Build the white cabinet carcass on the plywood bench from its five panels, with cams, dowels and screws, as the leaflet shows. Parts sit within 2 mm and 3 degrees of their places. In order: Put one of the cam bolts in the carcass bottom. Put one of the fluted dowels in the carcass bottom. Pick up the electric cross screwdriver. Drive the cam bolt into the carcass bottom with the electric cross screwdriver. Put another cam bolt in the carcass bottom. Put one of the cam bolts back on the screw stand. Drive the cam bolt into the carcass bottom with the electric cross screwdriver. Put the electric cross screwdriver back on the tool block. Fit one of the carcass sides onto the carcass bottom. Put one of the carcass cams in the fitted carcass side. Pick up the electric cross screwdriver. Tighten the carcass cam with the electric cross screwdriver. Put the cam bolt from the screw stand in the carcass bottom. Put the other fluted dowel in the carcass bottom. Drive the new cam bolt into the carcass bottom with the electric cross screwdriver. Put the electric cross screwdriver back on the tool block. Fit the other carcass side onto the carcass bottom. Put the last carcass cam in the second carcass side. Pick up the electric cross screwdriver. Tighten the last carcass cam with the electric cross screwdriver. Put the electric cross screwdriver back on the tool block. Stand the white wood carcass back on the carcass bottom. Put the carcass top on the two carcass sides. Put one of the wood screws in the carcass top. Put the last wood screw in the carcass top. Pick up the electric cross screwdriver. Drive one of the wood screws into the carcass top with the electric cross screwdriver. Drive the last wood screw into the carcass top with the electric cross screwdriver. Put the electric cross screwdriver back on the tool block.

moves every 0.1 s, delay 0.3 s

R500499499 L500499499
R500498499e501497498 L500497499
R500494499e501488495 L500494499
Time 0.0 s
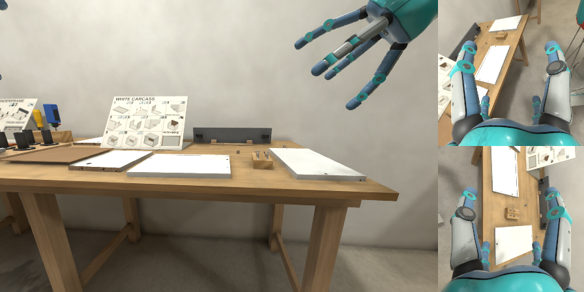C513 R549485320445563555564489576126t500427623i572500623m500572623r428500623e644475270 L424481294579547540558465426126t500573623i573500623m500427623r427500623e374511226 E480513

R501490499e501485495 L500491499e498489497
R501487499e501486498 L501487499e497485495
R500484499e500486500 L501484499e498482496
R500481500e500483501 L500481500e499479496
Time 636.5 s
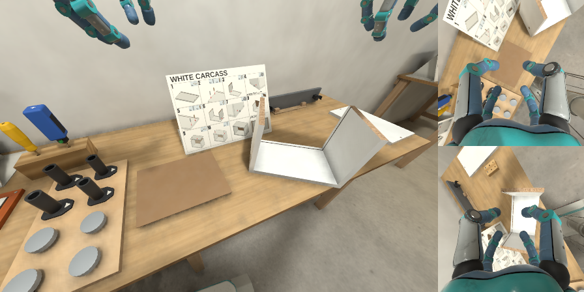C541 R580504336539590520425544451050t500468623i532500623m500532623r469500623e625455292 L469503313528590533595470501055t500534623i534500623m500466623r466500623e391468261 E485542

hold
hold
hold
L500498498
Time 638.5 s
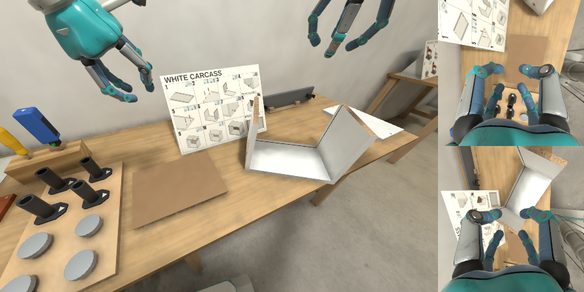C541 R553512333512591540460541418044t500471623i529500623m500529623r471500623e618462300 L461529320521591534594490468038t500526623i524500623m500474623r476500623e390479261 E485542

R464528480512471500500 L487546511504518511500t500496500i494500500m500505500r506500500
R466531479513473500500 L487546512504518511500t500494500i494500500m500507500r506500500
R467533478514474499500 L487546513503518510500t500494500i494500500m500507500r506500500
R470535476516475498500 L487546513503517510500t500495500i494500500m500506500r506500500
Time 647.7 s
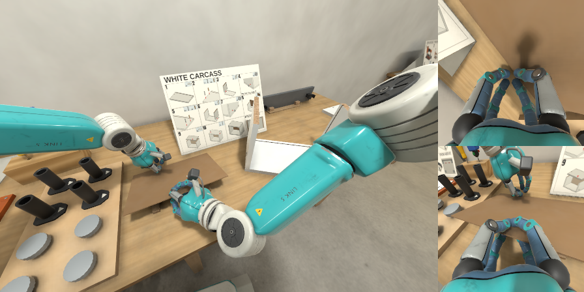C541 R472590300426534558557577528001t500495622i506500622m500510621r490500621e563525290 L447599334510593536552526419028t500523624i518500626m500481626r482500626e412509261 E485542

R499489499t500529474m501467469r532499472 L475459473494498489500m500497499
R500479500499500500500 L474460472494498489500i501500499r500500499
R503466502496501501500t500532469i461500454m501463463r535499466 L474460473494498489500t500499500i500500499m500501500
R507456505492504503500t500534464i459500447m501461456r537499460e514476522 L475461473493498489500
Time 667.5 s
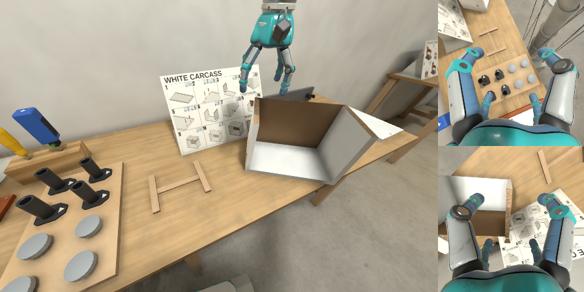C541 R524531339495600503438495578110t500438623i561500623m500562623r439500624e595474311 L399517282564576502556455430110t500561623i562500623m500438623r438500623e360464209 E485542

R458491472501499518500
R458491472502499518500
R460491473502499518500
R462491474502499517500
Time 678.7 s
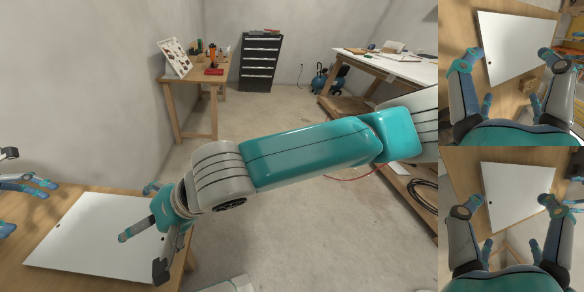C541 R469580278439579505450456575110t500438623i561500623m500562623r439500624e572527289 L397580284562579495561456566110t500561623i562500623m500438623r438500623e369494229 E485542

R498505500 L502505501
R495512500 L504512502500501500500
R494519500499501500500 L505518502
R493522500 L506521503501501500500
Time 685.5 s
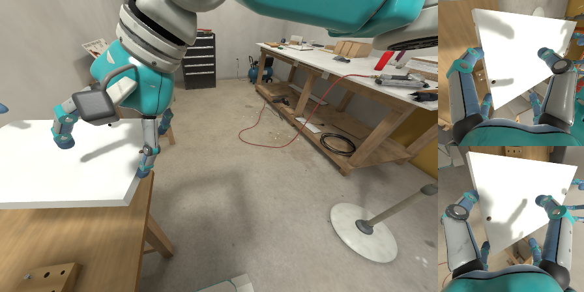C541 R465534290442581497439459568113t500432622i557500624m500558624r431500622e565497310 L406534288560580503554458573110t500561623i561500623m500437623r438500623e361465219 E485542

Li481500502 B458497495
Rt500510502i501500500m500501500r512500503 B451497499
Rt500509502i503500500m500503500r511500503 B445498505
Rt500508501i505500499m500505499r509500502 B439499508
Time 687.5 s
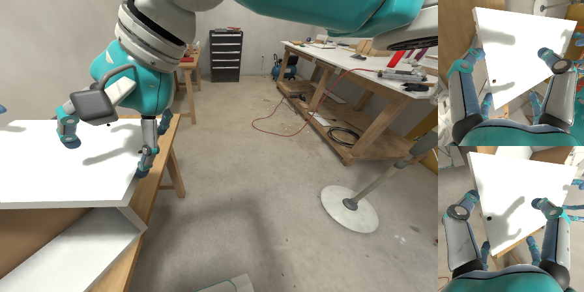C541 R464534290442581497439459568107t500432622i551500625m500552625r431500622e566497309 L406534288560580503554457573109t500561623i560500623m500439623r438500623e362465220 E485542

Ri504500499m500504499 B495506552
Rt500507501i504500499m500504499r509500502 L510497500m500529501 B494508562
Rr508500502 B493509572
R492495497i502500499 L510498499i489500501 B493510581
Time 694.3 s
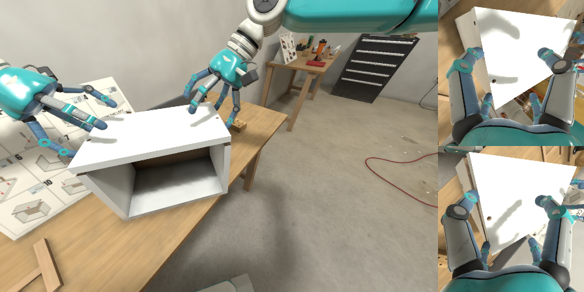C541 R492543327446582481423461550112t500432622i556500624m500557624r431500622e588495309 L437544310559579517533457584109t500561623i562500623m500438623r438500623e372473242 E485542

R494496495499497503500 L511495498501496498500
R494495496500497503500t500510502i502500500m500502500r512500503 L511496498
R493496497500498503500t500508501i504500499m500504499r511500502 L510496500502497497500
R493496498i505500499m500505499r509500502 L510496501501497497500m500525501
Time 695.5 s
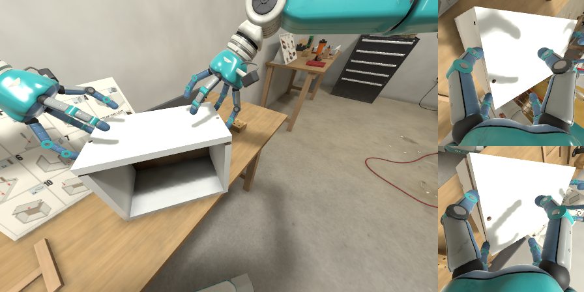C541 R493544328446582480422460548113t500432622i558500624m500559624r430500621e587495309 L438545310559579518531457585109t500561623i562500623m500438623r438500623e372473242 E485542

R493497489499502503500
R493496492
R493497496499499503500 L508496501501498498500
R493497499499498503500t500510502i501500500m500502500r513500503 L509497501501497498500
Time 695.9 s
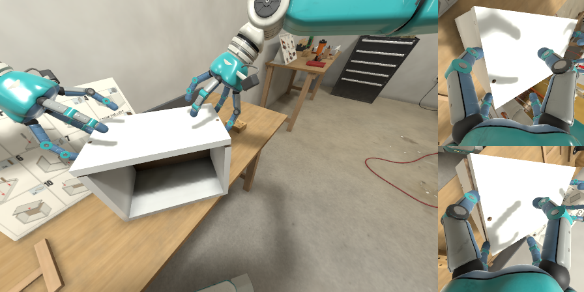C541 R493544326445582482423460550107t500433622i552500624m500553624r431500622e589495308 L437545309559579516534457584109t500561623i562500623m500438623r438500623e372474242 E485542

R493497499499498503500t500508502i503500500m500504499r511500502 L509497502501496498500i496500502
R493496499499498503500i504500500m500505499r510500502 L509497503501496498500
R493497500499498503500t500507502i504500500m500505499r509500502 L509496503m500524501
R493497497499499504500i504500500r508500503 L508497502i497500501
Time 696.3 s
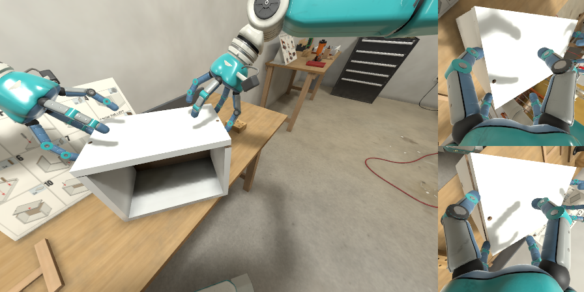C541 R493545327445582481423460549106t500433622i552500624m500552625r431500622e589495308 L437545309558579517533458584109t500561623i562500623m500438623r438500623e373473242 E485542

R493498493t500507502m500503500 L507497502501500498500
R493499492500501504500i503500500m500503500r508500503 L507497501502500499500
R494499493r508500502 L508498501
R494499493500500504500t500509502i498500500m500498500r511500503 L508498501502499498500
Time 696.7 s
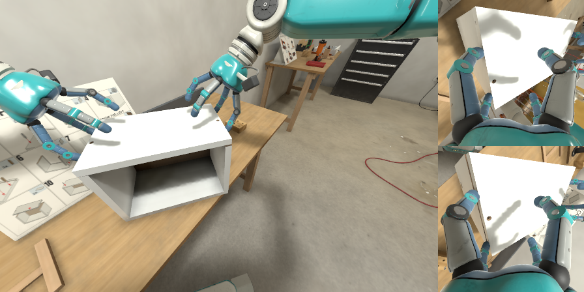C541 R493545328445581480423459548112t500432622i556500624m500557624r430500621e588496308 L438545309558580518532458585109t500561623i562500624m500438623r438500623e373473242 E485542

Rt500513502i492500500m500492500r516500503 L508498501
R493499494 Li496500500
L508499502501498498500m500523501
Rt500511502
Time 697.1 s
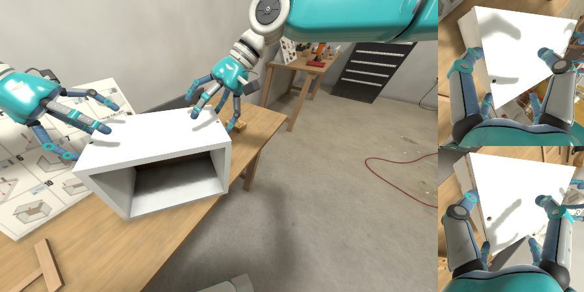C541 R493546327443580482424457548112t500432622i557500624m500558624r430500622e589497308 L438546309557580519533457584109t500561623i562500624m500439623r438500623e373473243 E485542

hold
Rt500509502i502500500m500502500r512500503
R493499494t500508502i504500500m500504500r510500503
Rt500507502i505500500m500505500r509500503 L509498502m500522502
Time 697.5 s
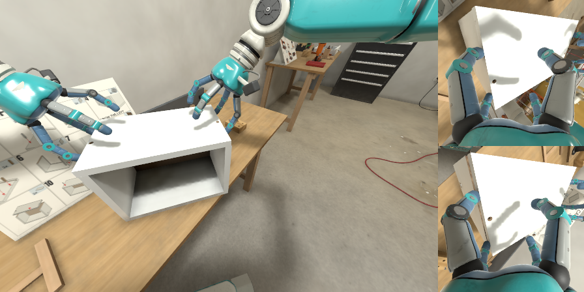C541 R493546328443580482424457548105t500434622i550500624m500552624r432500622e589497308 L438546309556581519533457584109t500561623i561500623m500439623r438500623e373472243 E485542

R494499494i505500500m500505500 Li497500501
Rt500507502i504500500m500504500r508500503 L510498502
R495499495t500506502r508500502
Ri502500500m500502500
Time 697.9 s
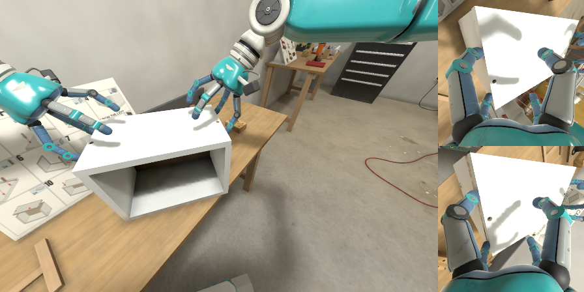C541 R493546328443580482424457548109t500433622i554500624m500555624r431500622e589497308 L438546309556581519533457584109t500561623i562500623m500439623r438500623e373472243 E485542

Rt500507502
Rt500511502i495500500m500495500r514500503
Rt500512502i493500500m500493500r515500503 L508498502
R496499495 L507498501
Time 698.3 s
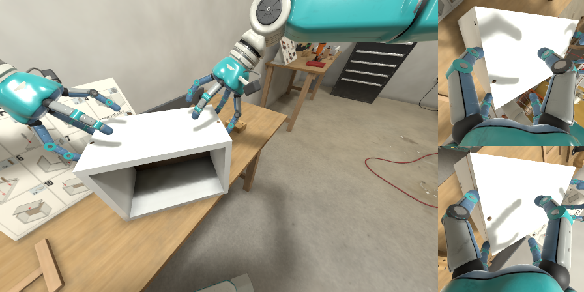C541 R493546328443580481424457548113t500432622i557500624m500558624r431500622e590497308 L438546310556581519533457584109t500561623i562500623m500438623r438500623e373472243 E485542

R497498495 L505498501
R498498496500500503500 L503497500
R499498497 L502497500
Rt500507501i502500500m500502500r510499502
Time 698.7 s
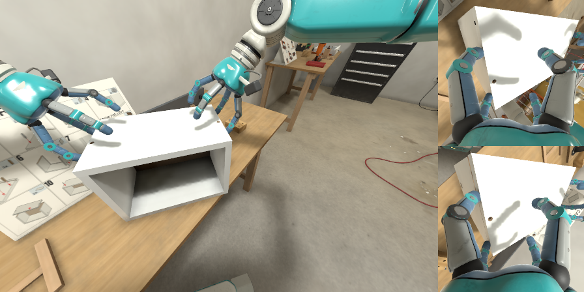C541 R494546327443580481424457548105t500434622i551500624m500552624r433500622e590497307 L438546309556581519533457584109t500561623i562500623m500439623r438500623e373472243 E485542

R498497497t500505501i504500500m500504500r507499502 Li501500500m500518502
Rt500503501i505500500m500505500r505499502 Lm500517501
Ri505500500m500505500r504499502 Li502500499
R497498497t500502501r503499501 Lm500516501
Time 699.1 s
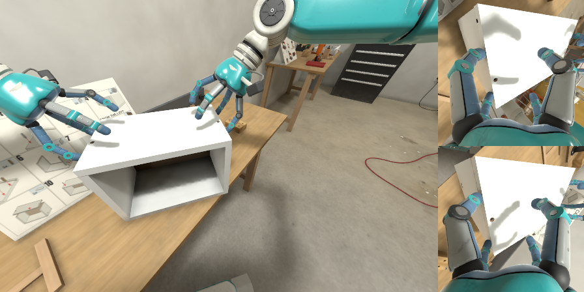C541 R494546328442580482424456548102t500437623i551500624m500553624r436500623e591497307 L437546309557580519532457584106t500561623i559500624m500442624r438500623e372472242 E485542

R499498498i503500499m500503499 L502497501m500515501
R501498498 L500497500i501500500
R503498499i502500499r503499500 L499498499m500513501
R504498499m500501500 L498498499m500510500
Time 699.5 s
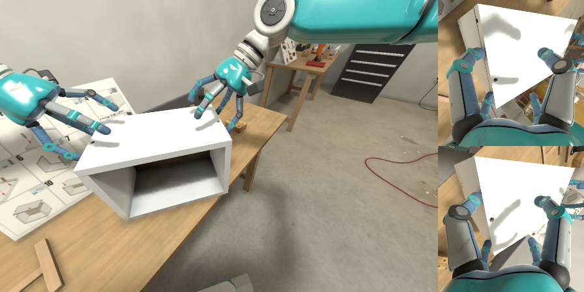C541 R495546328442579482424456548108t500436623i556500624m500558624r435500623e591497307 L438546309557580519532457584106t500561623i561500623m500442624r438500623e372472242 E485542

R504498500m500501500r501499500 L497498499m500507500
R505499500t500502500i501500500r502500500 L496498499m500503500
Rt500500499i503500500m500502500r501500500 Lm500498500
Lm500491499
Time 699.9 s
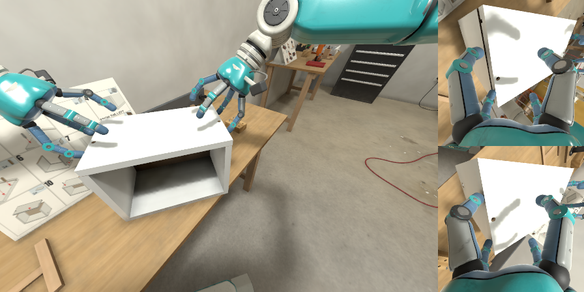C541 R496546328441579481425456548108t500438624i558500623m500559624r437500623e592497307 L436545309558579520531456584098t500561623i562500623m500450625r438500623e372473241 E485542

Rt500499500 Lm500488499
Lm500490499
Lm500493499
R500502499
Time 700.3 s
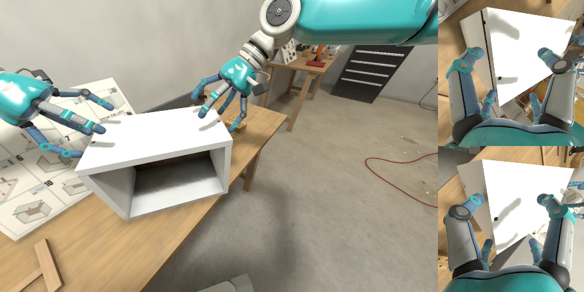C541 R497546328441579481425455549109t500439623i561500623m500561624r438500623e593497306 L436545309558579520531456584100t500561623i562500623m500447624r438500623e371473240 E485542

R500505499
R499506499
R498504499
R497501498
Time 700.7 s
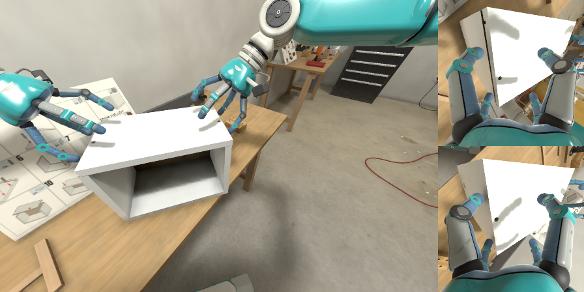C541 R497547328441579481425455549110t500438623i561500623m500561624r438500623e593498306 L436545309558579520531456584109t500561623i562500623m500439623r438500623e371473240 E485542

R497499498
R497498498
R497498498
hold
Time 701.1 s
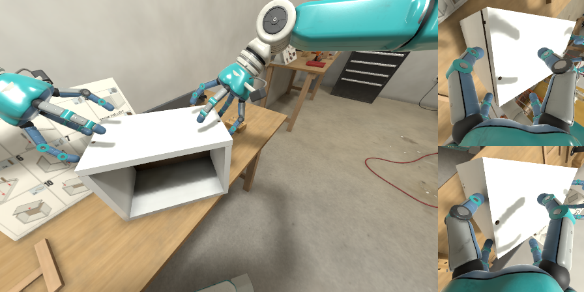C541 R496549328441579481425455549110t500438623i561500623m500561624r438500623e592499306 L436545309558579520531456584109t500561623i562500623m500438623r438500623e371473240 E485542

Rr501500500
hold
hold
R503499500t500501500i492500500m500493500 L497499497t500490501i491500500m500508500r508500500
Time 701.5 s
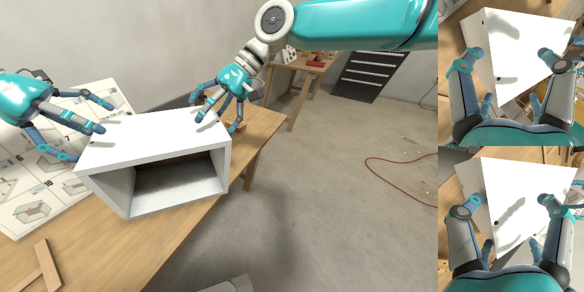C541 R495549327441579481425455549110t500438623i561500623m500561624r437500623e591499306 L436545309558579520531456584109t500561623i562500623m500438623r438500623e371473240 E485542

R507497501i489500500m500490500 L494498496t500487501i488500500m500511500r511500500
R512491502i489500500m500490500 L489492495t500489500i488500500m500511500r511500500
R516485504i489500500m500490500 L486485494i488500500m500511500r511500500
R522478505501502498500i489500500m500489500 L483477494501498501500t500498500i490500500m500511500r511500500
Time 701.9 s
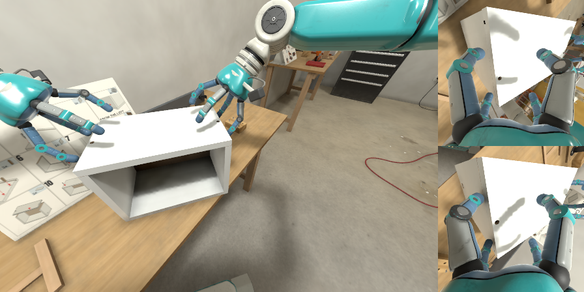C541 R496548328441579481425455548107t500438623i558500623m500558624r438500623e592499306 L435545308558579520531456584101t500556623i558500623m500442623r442500623e371473240 E485542

R527473504503504496500i489500500m500489500e524477499 L482471494503496503500t500497500i495500500m500505500r504500500
R532473504506507495500i488500500m500489500e529474496 L483470494505493506500t500495500i496500500m500505500r505500500
R536476504509510493500i488500500m500488500e532473492 L484471494506490509500t500501500i493500499m500507499r507500499
R539479504510512491500i488500500m500487500 L485471495506488510500t500483497i470500492m500531492r531500492
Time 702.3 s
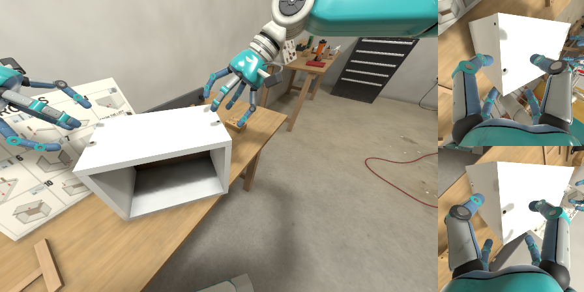C541 R504541330442580483425456549094t500439623i544500623m500546624r438500623e598495305 L428538306556579522530455584080t500548623i544500623m500455623r455500623e368469235 E485542

R540480504510512490500t500506500i498500499m500496499r503500500 L484472495507488510500t500496500i495500500m500505500r505500500
R539480504510512490500t500528498i475500490m500475490r533500499 L484473495507487510500t500498500i507500501m500493501r494500501
R539480504510513490500t500509500i496500500m500495500r503500500 L484473495507487510500
R540480504510513490500t500510499r505500499 L485474495507487510500
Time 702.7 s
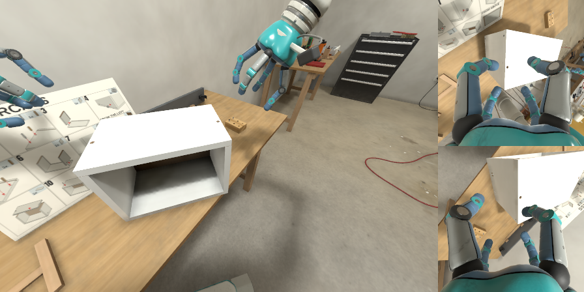C541 R520532333451587503428458555080t500439623i531500624m500532624r438500623e611484303 L420526305541583537523451584054t500539623i529500620m500471621r471500621e365457227 E485542

R540480505510512491500t500509500r504500499 L486475496507488510500
R538481505510512491500r511500499 L489480497505491508500
R539481505510513490500t500512500r512500500 L492486498503494505500
R538481504510512490500t500511500m500501500r512500500 L496493499502497502500
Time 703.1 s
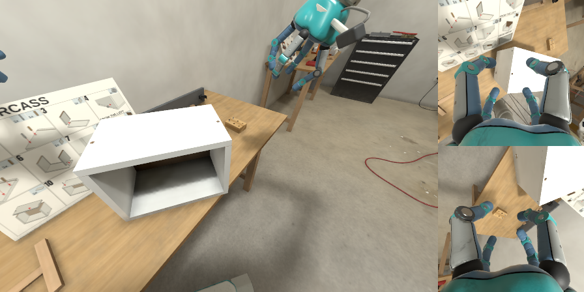C541 R537524336467591525433458562056t500455623i524500623m500525623r450500623e622473297 L413516303519583552515445582069t500541623i541500623m500459623r459500623e364448219 E485542

R537482504509512491500t500505500r512500500
R529486503507509493500t500504500r511500500 L500499499
R519490502505506495500t500517493i476500488m500476488r523500491
R509494501503503497500t500502500i501500500m500500499r502500500
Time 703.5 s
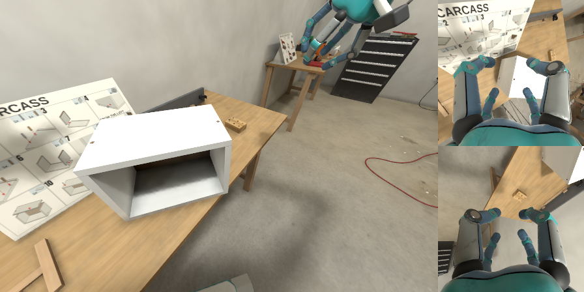C541 R555516339486589544439457567043t500471623i526500623m500527623r464500623e629465290 L410511303509581557512442580069t500541623i542500623m500458623r459500623e364446215 E485542

Ri504500501m500504501r499500501
hold
Ri506500502
B501500499
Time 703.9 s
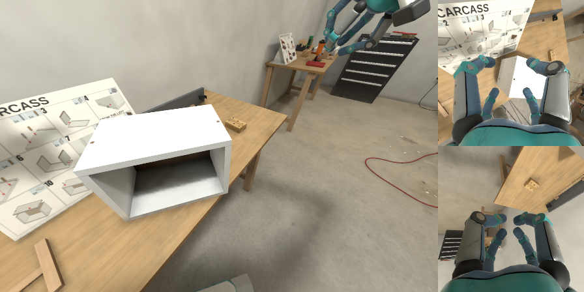C541 R562513341495586551442456569025t500479621i517500620m500517620r478500620e632462286 L410511303509581557512442580069t500541623i542500623m500458623r459500623e364446215 E485542

B509500495
B522500485
B535499473
R500502506 L500502507499500500500 B547499465
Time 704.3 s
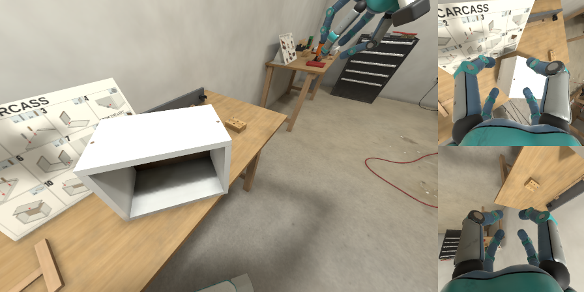C541 R562513341495586551442456569039t500474623i526500623m500526623r474500623e632462286 L410511303509581557512442580069t500541623i542500623m500458623r459500623e364446215 E485542

B553499461
B554499458
R501498497 B551497464
L501498499 B541496475
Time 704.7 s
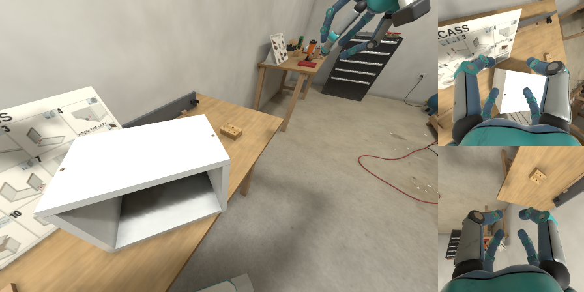C541 R562513341495586550442456569039t500474623i526500623m500526623r474500623e631462285 L410511303509582557512442581069t500541623i542500623m500458623r459500623e365446210 E485542

B528495489
R500497496 L500497495
L500496492 B503494516
B500494518
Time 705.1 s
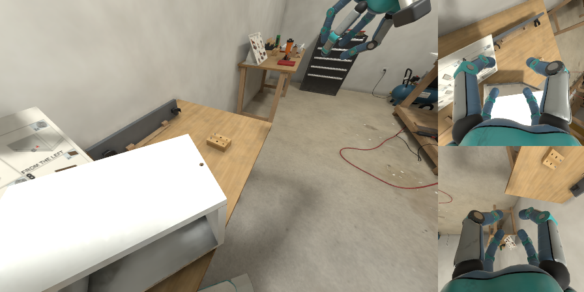C542 R562514341495586550442457569039t500474623i526500623m500526623r474500623e632461285 L410511303510582557512443581069t500541623i542500623m500458623r459500623e365446212 E485542

B499495528
R498501504 L499500503 B499495539
L498500500 B499496550
L499499497500499500500 B498497557
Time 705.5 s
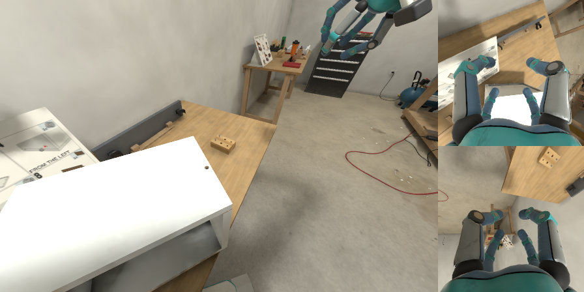C541 R562513340495586551442456569039t500474623i526500623m500526623r474500623e632462286 L410511303509581557512442580070t500541623i542500623m500458623r459500623e364446218 E485542

B498499562
R500499500 B499501567
L499499501 B499502576
B499504581
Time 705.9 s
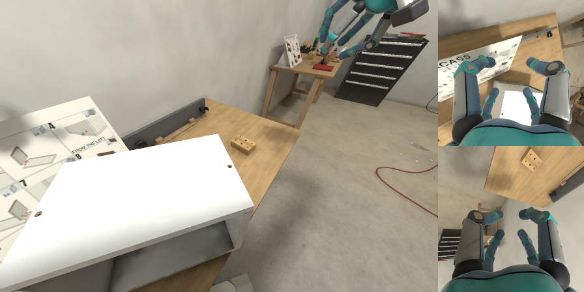C541 R562513341495586550442456569039t500474623i526500623m500526623r474500623e633462285 L409511302509582557512442581070t500541623i542500623m500458623r459500623e364446219 E485542

R500498499 B499506579
B499509575
B499511572
B499513568
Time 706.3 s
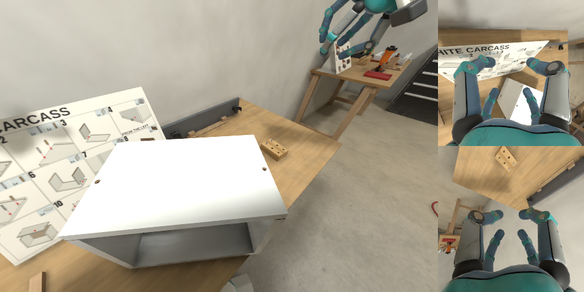C541 R561513341495586550442456569039t500474623i526500623m500526623r474500623e633462283 L409511302509582557512442581070t500541623i542500623m500458623r459500623e364446219 E485542

B499515561
B499517549
B498518534
R501499499 L501499501 B497520523
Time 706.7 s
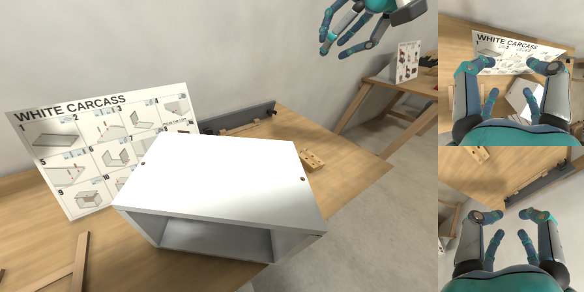C541 R561513341495586550442456569039t500474623i526500623m500526623r474500623e633462283 L409511302509582557512442581070t500541623i542500623m500458623r459500623e364446219 E485542

B496521516
R501498498
hold
R501499498
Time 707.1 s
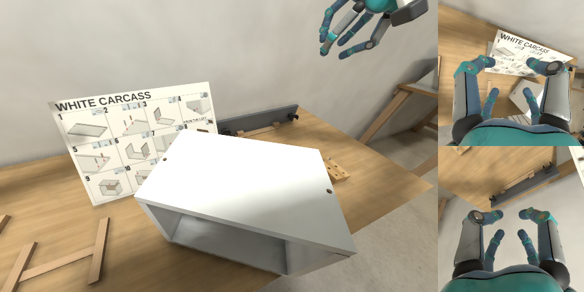C541 R561513341495586550442456569039t500474623i526500623m500526623r474500623e632462286 L409511302509582557512442581070t500541623i542500623m500458623r459500623e364446215 E485542

hold
hold
hold
R501498498
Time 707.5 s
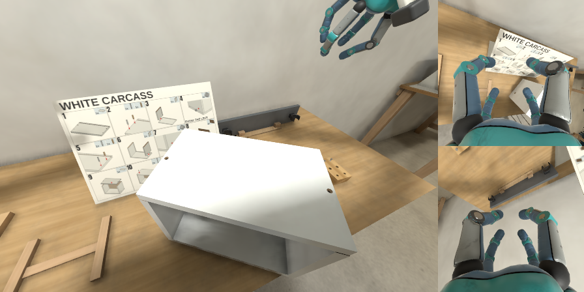C541 R562513341495586550442456569039t500474623i526500623m500526623r474500623e632462286 L409511302509582557512442581070t500541623i542500623m500458623r459500623e364446215 E485542

hold
hold
B500500500
B495500505
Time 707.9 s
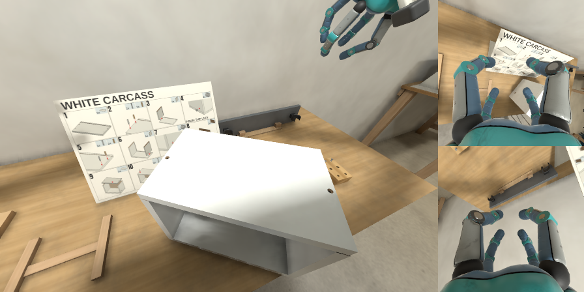C541 R562513341495586550442456569039t500474623i526500623m500526623r474500623e632462287 L409511302509582557512442581070t500541623i542500623m500458623r459500623e364446215 E485542

B483500516
B470499532
R501496493 L501495492 B459498553
L500497494 B449498564
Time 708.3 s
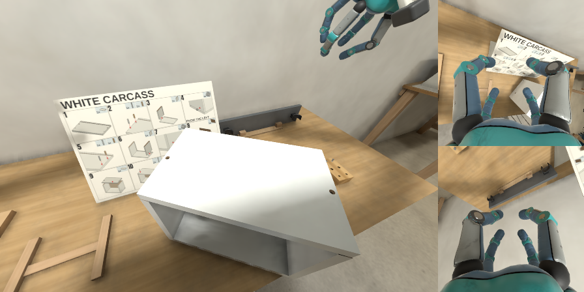C542 R562513340495586550442457569039t500474623i526500623m500526623r474500623e632461286 L409511302509582557512443581070t500541623i542500623m500458623r459500623e364446215 E485542

R499499500 B442498576
L500499499 B440499581
B441499583
R500499500 B444500583
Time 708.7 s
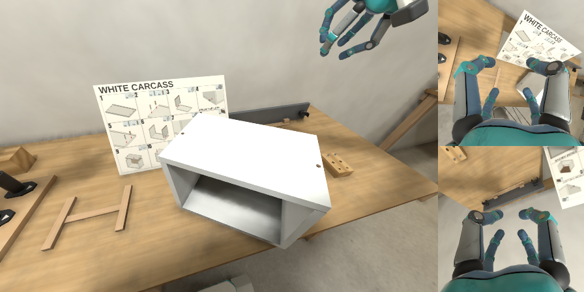C541 R561513341495586550442456569039t500474623i526500623m500526623r474500623e632462287 L409511302509582557512442581070t500541623i542500623m500458623r459500623e363446221 E485542

B451502575
B461503565
B474503554
R500500502 B488503539
